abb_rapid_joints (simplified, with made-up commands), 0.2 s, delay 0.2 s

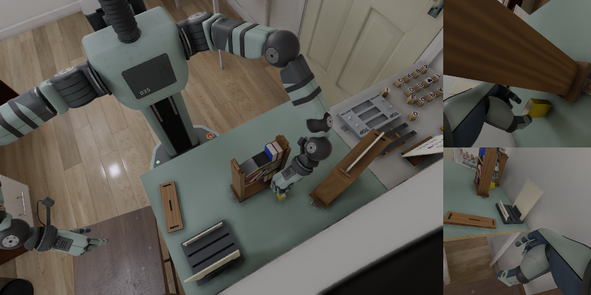R joints 116 82 64 97 56 -30 -96, 441 -362 141, -18 25 -95, 81 58 0, 38, tips 13 5 105, 13 74 105, 5 37 62, -8 34 56. L joints 111 23 5 67 -37 -45 -99, 580 213 76, 26 -5 -97, 20 98 0, 16, tips 13 -19 104, 13 -59 105, 5 -37 62, -8 -34 56. Torso joints 698. Base. Camera 744 -22 891, -44 15 -89, 47 88 -9
T_ROB_R: MoveAbsJ [116.0,82.0,63.9,96.5,56.3,-29.6,-95.9], v10, fine, tool0;
T_ROB_R: g_MoveTo 38.1;
T_ROB_R: Set_thumb [12.5,4.6,104.6];
T_ROB_R: Set_index [12.9,73.6,105.4];
T_ROB_R: Set_middle [5.1,37.1,62.1];
T_ROB_R: Set_ring [-8.5,33.7,55.5];
T_ROB_L: MoveAbsJ [111.1,22.7,5.4,66.9,-37.3,-44.6,-99.0], v10, fine, tool0;
T_ROB_L: g_MoveTo 15.9;
T_ROB_L: Set_thumb [12.6,-19.5,104.4];
T_ROB_L: Set_index [13.0,-59.4,104.9];
T_ROB_L: Set_middle [5.3,-36.6,62.3];
T_ROB_L: Set_ring [-8.4,-33.9,55.7];
Set_torso [697.7];
Set_base [0.0,0.0,0.0];

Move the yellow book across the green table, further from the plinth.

T_ROB_R: Set_thumb [12.6,4.5,104.6];
T_ROB_R: Set_index [12.4,73.7,105.4];
T_ROB_R: Set_middle [5.1,37.1,61.9];
T_ROB_R: Set_ring [-8.4,33.7,55.6];
T_ROB_L: MoveAbsJ [107.1,22.2,6.2,64.5,-37.4,-43.3,-99.6], v80, fine, tool0;
T_ROB_L: g_MoveTo 15.8;
T_ROB_L: Set_thumb [12.0,-19.5,104.2];
T_ROB_L: Set_index [13.0,-59.7,104.8];
T_ROB_L: Set_middle [5.2,-37.1,61.6];
T_ROB_L: Set_ring [-8.6,-34.0,54.9];
